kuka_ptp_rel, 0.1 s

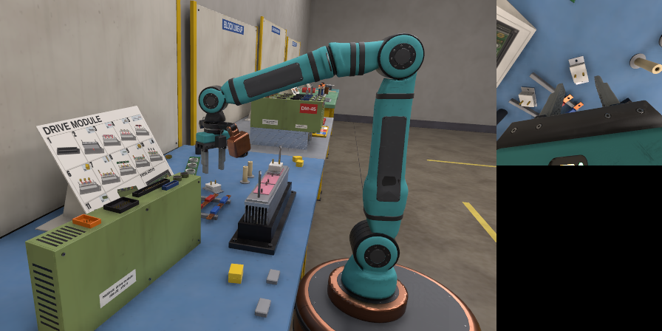R joints -2 -3 114 0 70 -143, 603 20 80, -1 0 -100, -57 -82 0, 56. Camera 297 1130 433, 16 -95 -28, -98 -18 4

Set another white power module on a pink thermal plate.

; hold
